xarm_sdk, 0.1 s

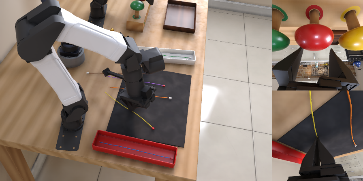R 242 -235 13, 23 -15 -96, 53 85 0, 2. L 305 307 106, 62 -5 -78, 27 95 15, 75. Camera 248 -843 794, 1 66 -75, 100 5 5
right.set_servo_cartesian([242.1, -234.7, 13.3, -179.9, 16.2, 147.7])
right.set_gripper_position(27)
left.set_servo_cartesian([304.6, 306.7, 106.2, 169.3, 37.0, 157.6])
left.set_gripper_position(850)

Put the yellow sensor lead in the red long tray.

right.set_servo_cartesian([241.0, -235.0, 17.1, -179.8, 16.0, 147.7])
left.set_servo_cartesian([304.6, 306.7, 106.2, 169.3, 37.0, 157.5])
